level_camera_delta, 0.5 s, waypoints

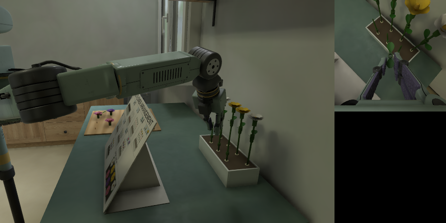R 160 261 661, 27 87 42, 84 0 -55, 18. Base. Camera 465, 1 31 95, 100 -2 0

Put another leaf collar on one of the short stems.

R550512512499500500498 B500500500
